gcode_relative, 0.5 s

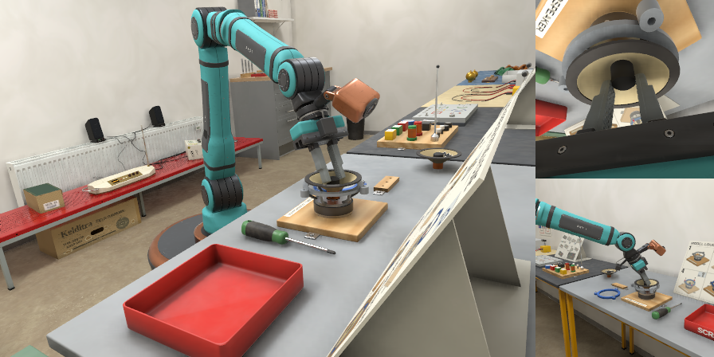R 787 -100 96, 47 -7 -88, 14 99 0, 26. Camera 1368 -647 346, -80 53 -30, 57 82 -8

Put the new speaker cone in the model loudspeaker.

G91 G1 X-0.2 Y-0.2 Z-9.0 A0.0 B0.0 C0.0 S22.2
